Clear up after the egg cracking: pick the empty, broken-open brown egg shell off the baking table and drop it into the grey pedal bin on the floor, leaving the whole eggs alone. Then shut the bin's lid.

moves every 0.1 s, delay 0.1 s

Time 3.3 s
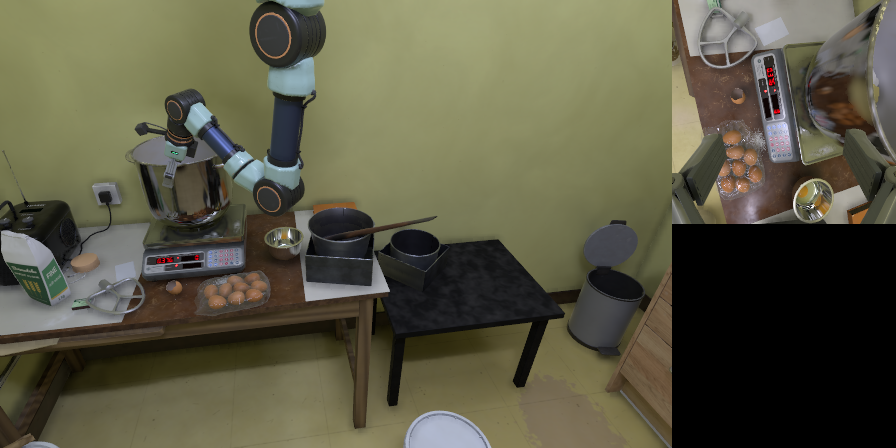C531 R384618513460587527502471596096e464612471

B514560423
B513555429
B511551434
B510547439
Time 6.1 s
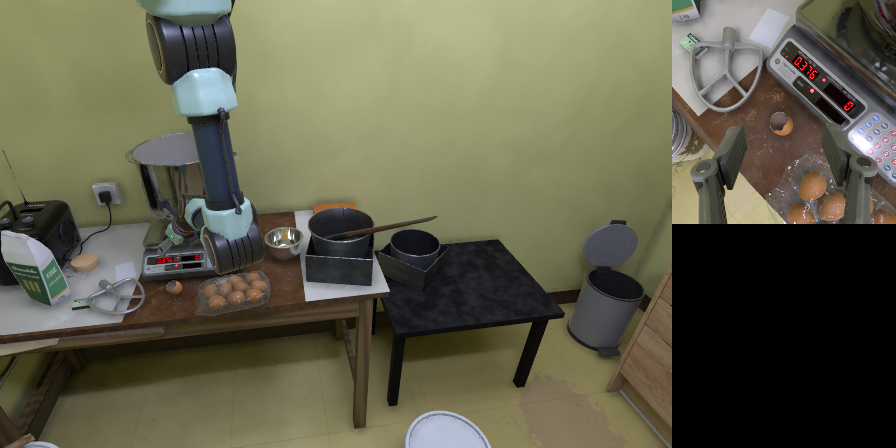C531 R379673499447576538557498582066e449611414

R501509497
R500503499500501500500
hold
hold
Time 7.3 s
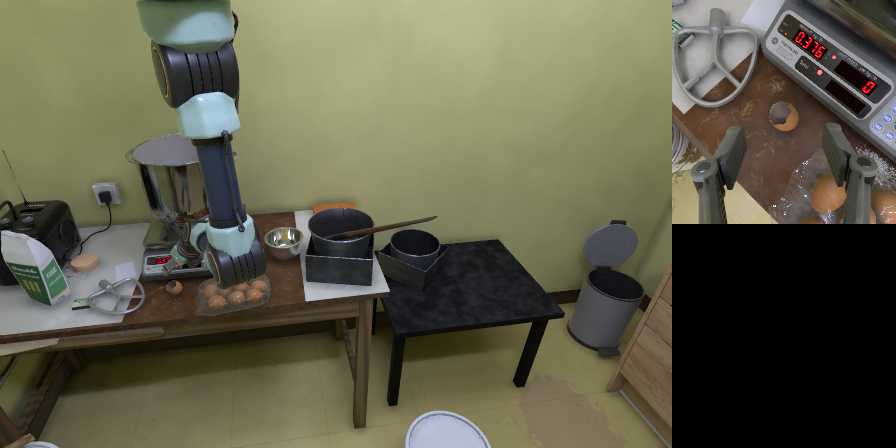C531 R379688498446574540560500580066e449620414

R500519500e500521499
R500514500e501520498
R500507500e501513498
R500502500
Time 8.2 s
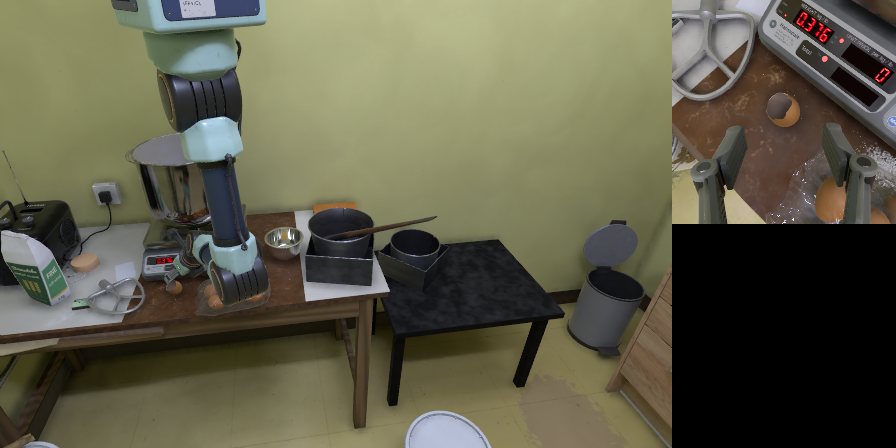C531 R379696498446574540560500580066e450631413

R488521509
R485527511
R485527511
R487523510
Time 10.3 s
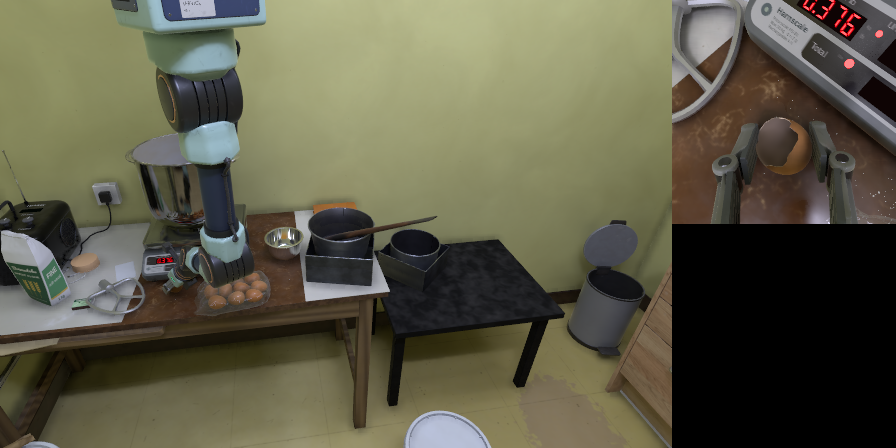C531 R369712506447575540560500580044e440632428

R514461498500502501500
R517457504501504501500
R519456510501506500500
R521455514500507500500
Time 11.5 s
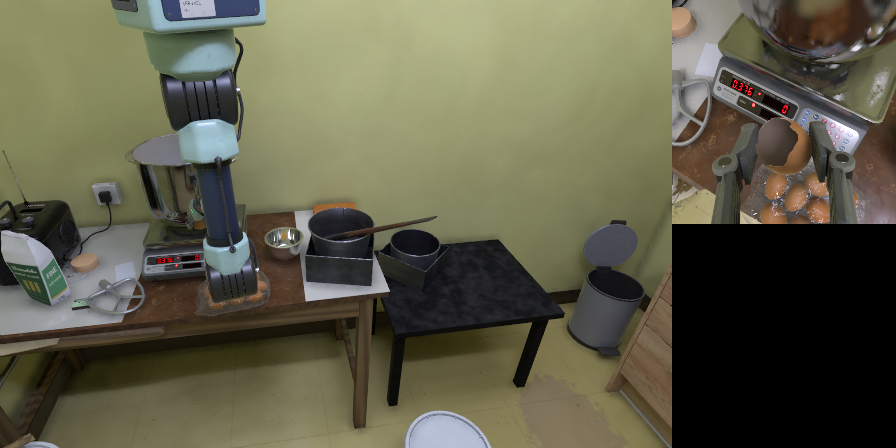C531 R398655518459573554580500560044e444631416

R535464514500511500500
R538468514500512499500
R541472513500513499500
R542476511500513500500
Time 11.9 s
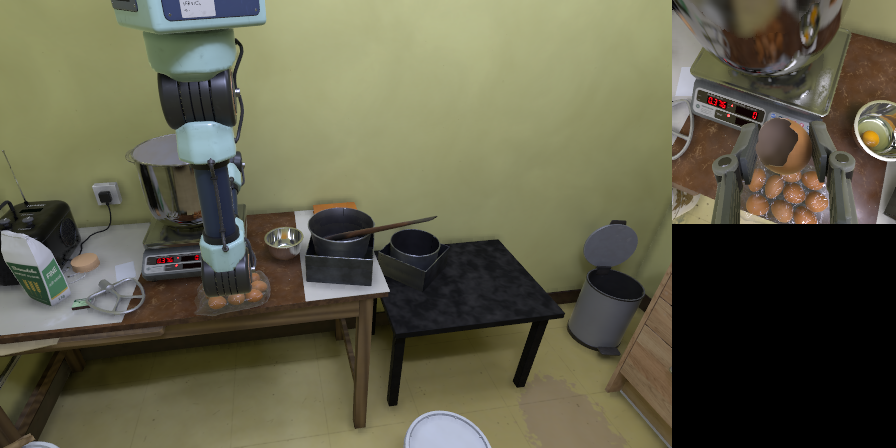C531 R414640523468573561589500546044e442632421

R534482508500510500500
R522489506500507499500
R511494504
hold
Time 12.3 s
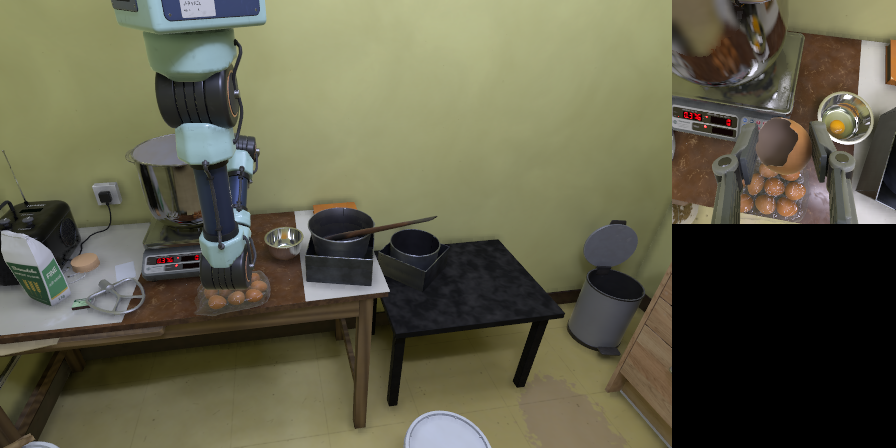C531 R426633526476573564594501535044e441632424

hold
hold
B499498499
B497493497
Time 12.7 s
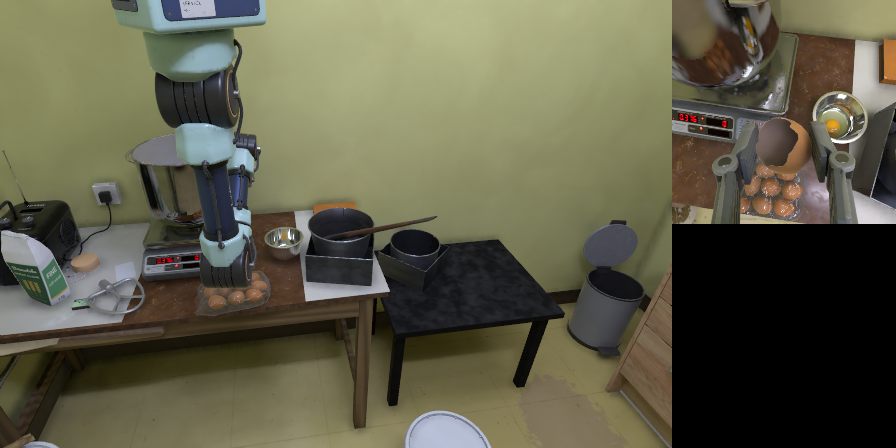C531 R427633526477573564594500534044e441632425

B493486493
B488478489
B484471486
B481465483
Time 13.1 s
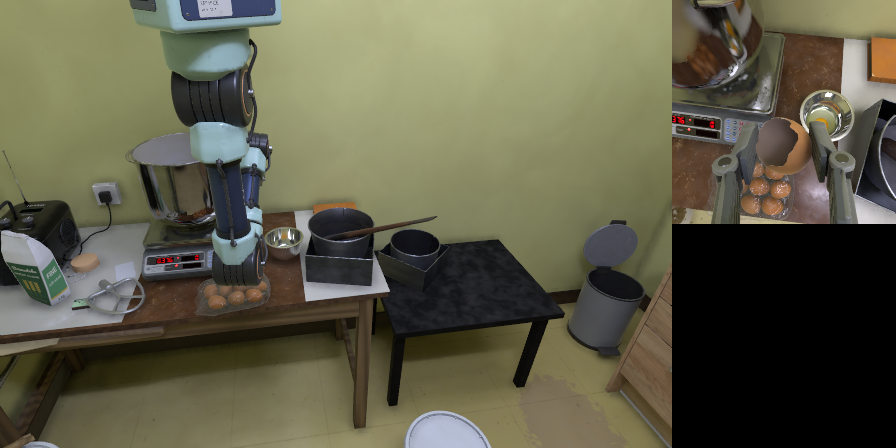C531 R437633529478573565595500532044e447632427

B478459479
B475454476
B471448474
B469444472
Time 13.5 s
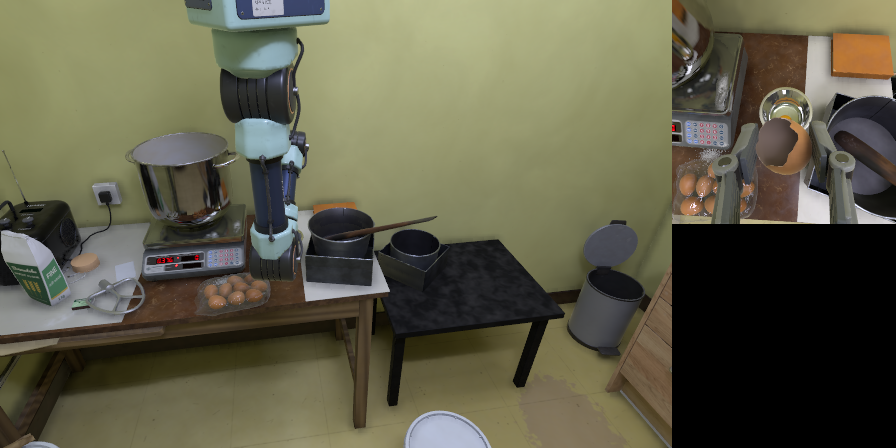C531 R464633534482573566597500525044e466632431

B468443471
B467440469
B467439469
B466439469
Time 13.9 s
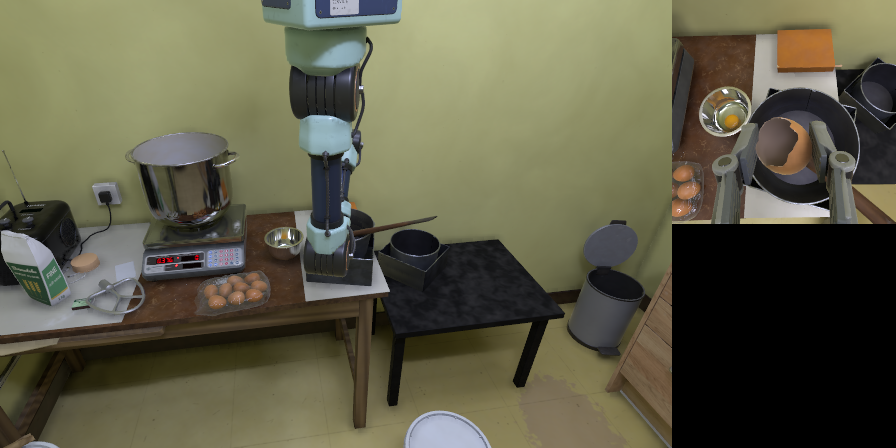C531 R502633538488573567599500517044e494632436

B466440470
B467442471
B468443471
B470444471
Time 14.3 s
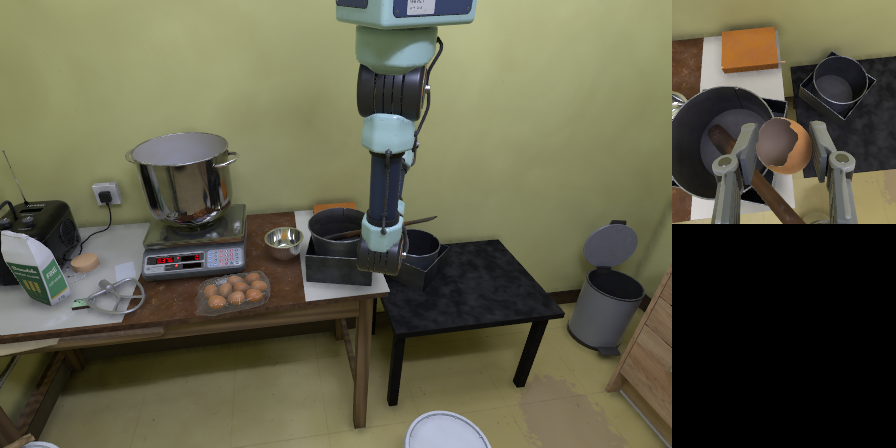C531 R541633539495573568600500508044e524632438

B473449474
B475455477
B477460480
B481466483
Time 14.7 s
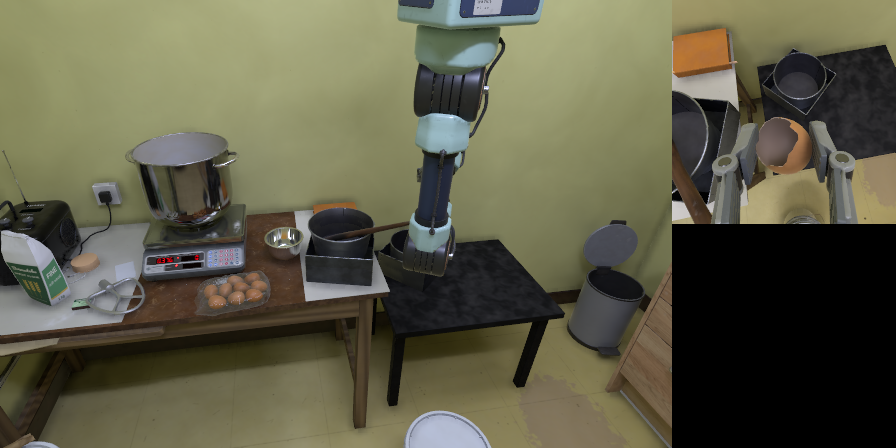C531 R573633537500573568600500500044e549632437

B485472486
B490479489
R499500500500501500500 B493486493
B497494497
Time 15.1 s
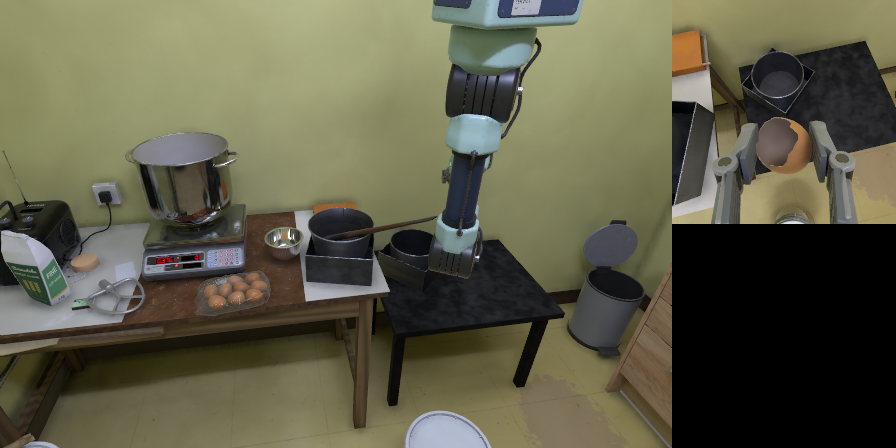C531 R590633535503573568600500496044e564632436

B500497499
B502494499
B503489499
B504483498
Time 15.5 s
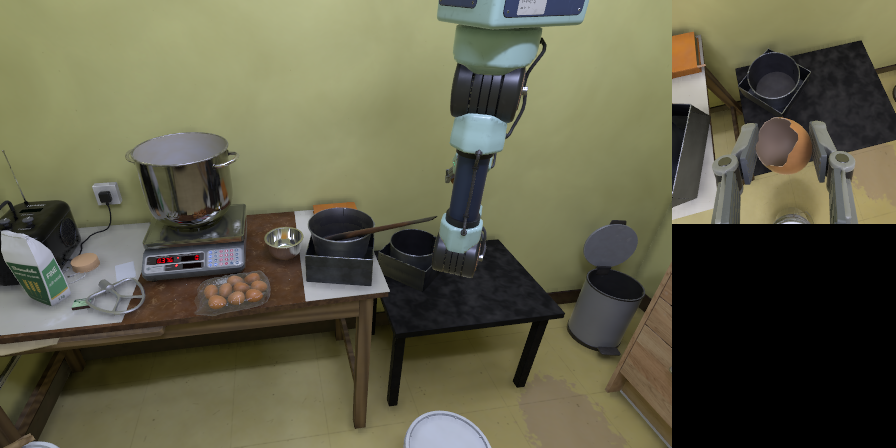C531 R592633536504573568600500495044e566632436

B506478497
B507473496
B508468496
B509464495
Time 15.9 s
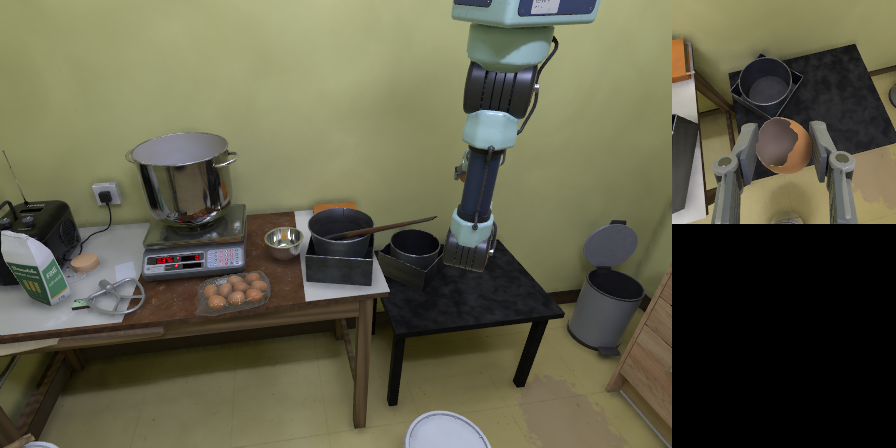C531 R604633543504573568600500494044e577632444

B511460494
B512456494
B513451493
B513448493
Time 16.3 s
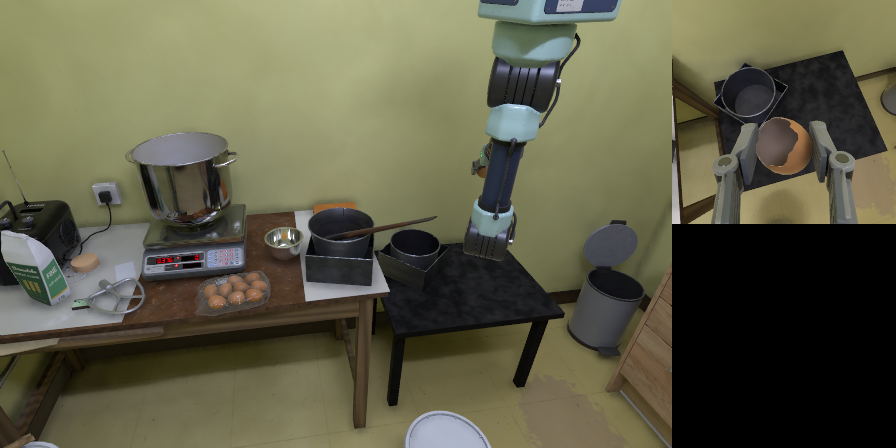C531 R619633552505573568600500492044e588632452

B514445492
B515441492
B516438492
B517436491
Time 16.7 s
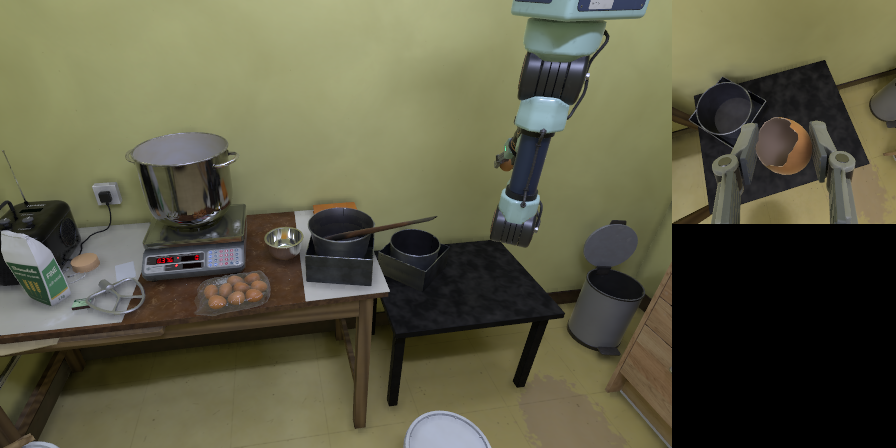C531 R642633566507573568599500490044e608632466

B517434491
B518430490
B518429490
B518429490
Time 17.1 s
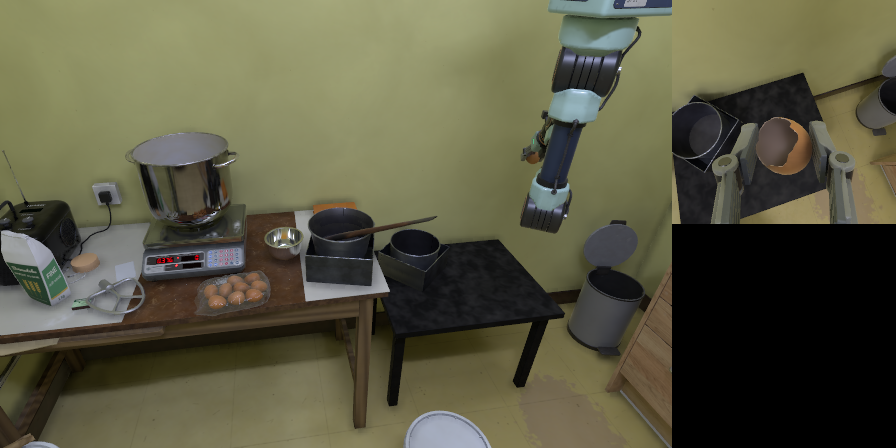C531 R671633581509573568599500487044e633632482

B519429491
B519428490
B519427490
B518428490
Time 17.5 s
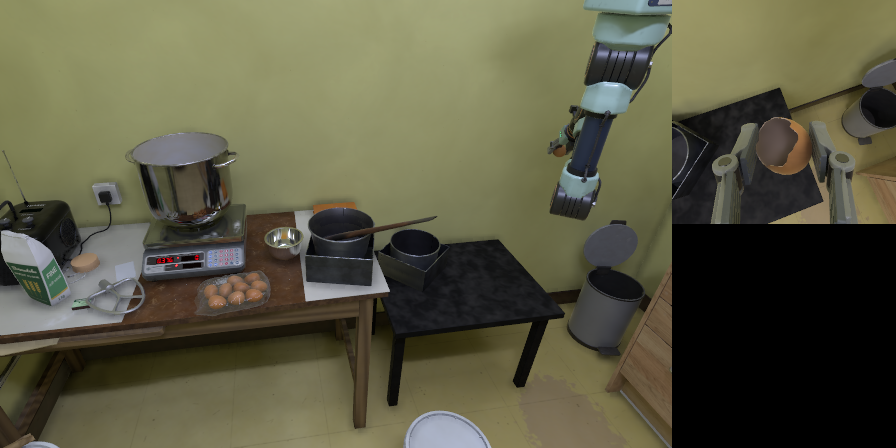C531 R705633598511573568599500484044e668632503

B518430490
B518431490
B518432491
B518432491
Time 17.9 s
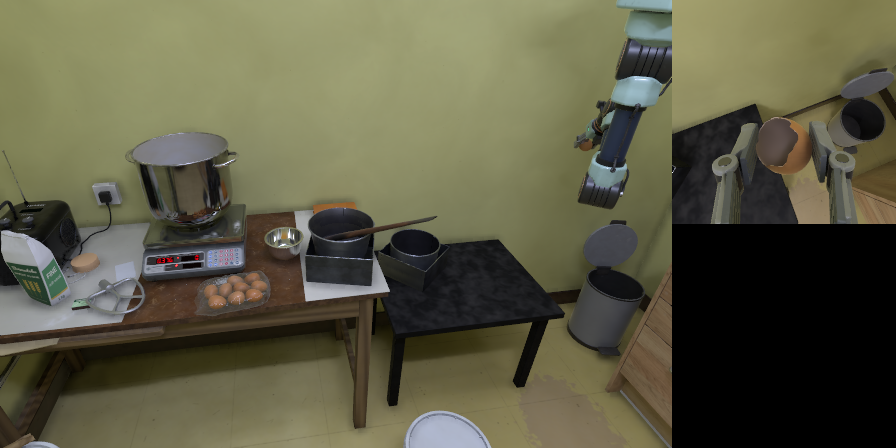C531 R731633610513573567598500481044e689632514

B517434491
B516437491
B516440492
B515444493
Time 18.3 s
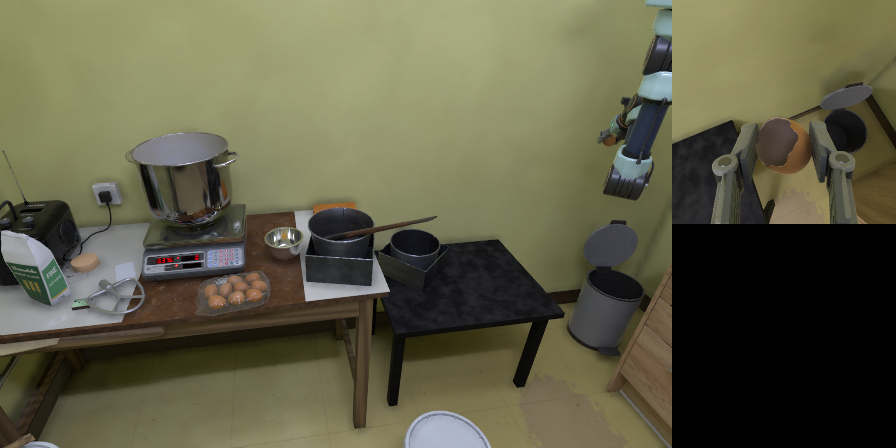C531 R760633623515573567598500478044e715632528

B514447493
B513451493
B512455493
B510459494
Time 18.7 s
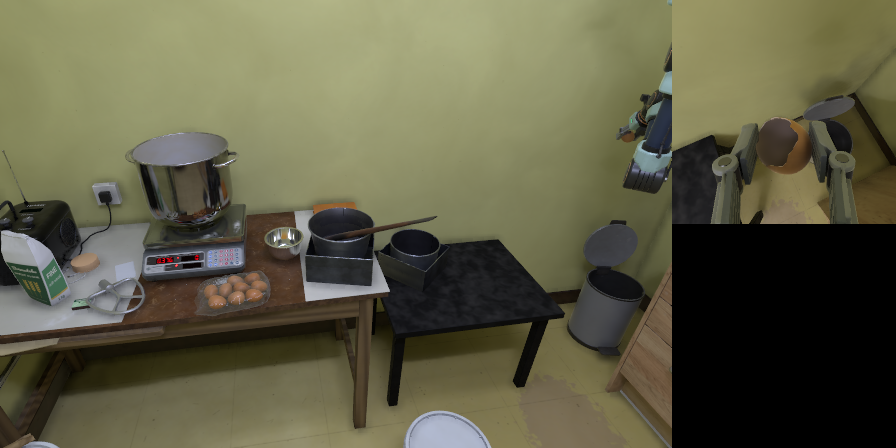C531 R783632633516573567597500476044e736632539

B509463495
B508469496
B507473496
B506477497
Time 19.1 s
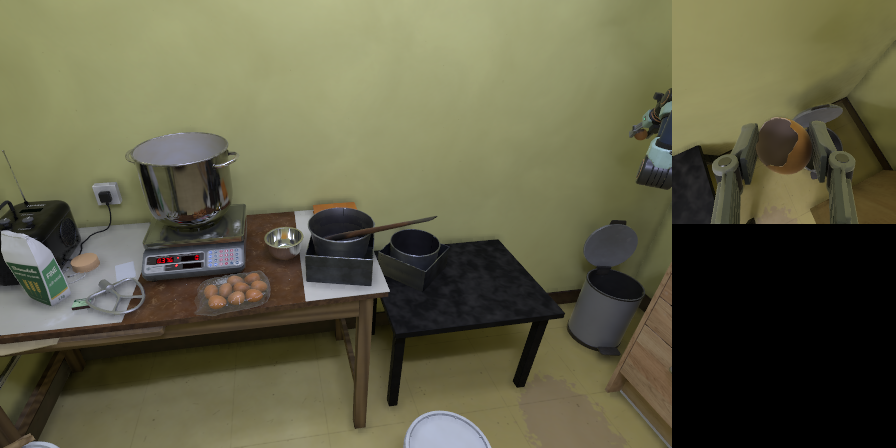C531 R798633638517573566597500475044e752632546

B505482498
B504488498
B502493499
hold
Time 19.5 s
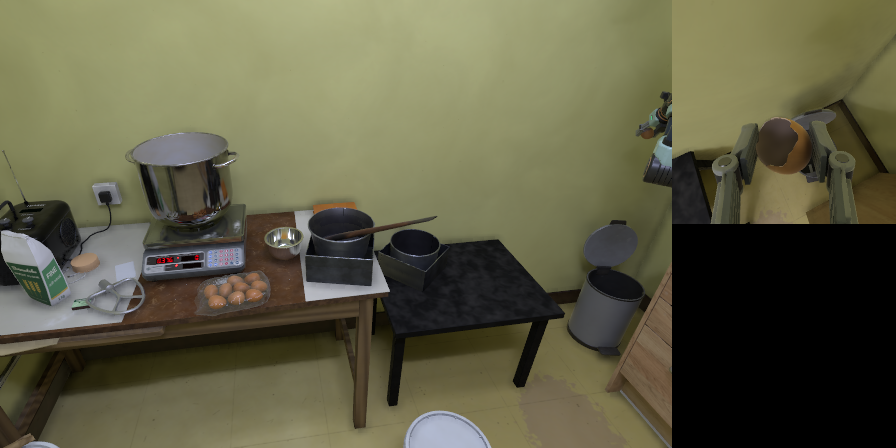C531 R806633641517573566597500474044e759632549

hold
hold
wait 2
R500501500
R500504500e500504500
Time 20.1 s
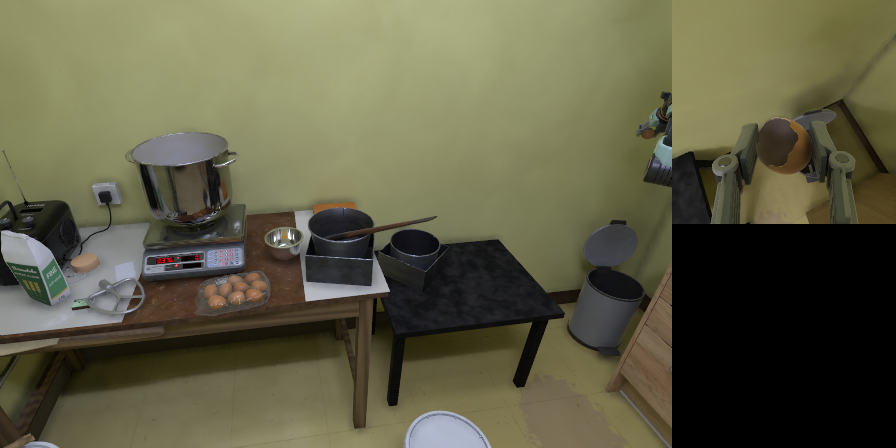C531 R806633641517573566597500474044e760632549

R500507500e500508500
R500510500e500511500
R500513500e500514500
R500517500e500517500
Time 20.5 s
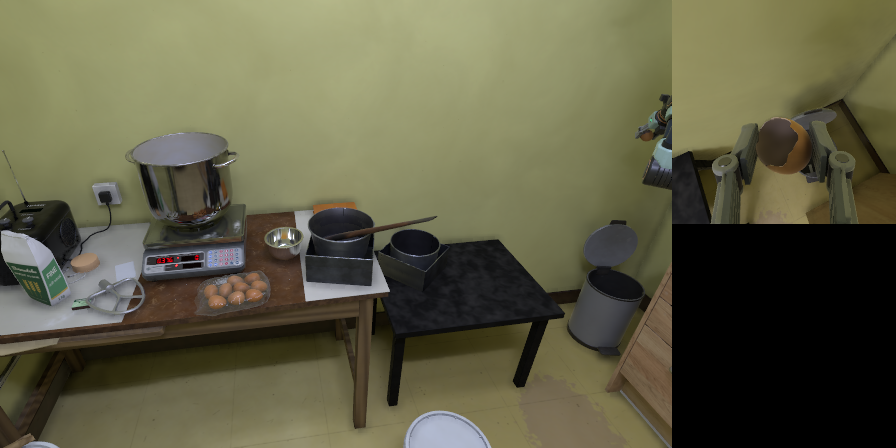C531 R806635641517573566597500474044e760635549

R500519500e500519500
R500522500e499520499
R500524500e498520498
R500523500e499520498
